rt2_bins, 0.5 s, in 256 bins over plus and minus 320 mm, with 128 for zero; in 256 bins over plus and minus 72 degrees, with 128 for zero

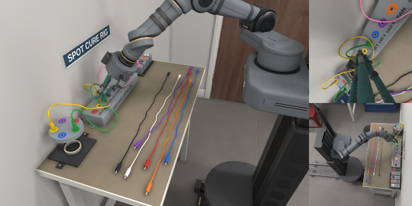R 686 201 104, 58 13 -81, -23 -92 -31, 16. Base. Camera 234 837 632, 26 -75 -61, -95 -32 -1

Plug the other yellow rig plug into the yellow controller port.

0 128 127 122 130 128 129 243 128 128 128
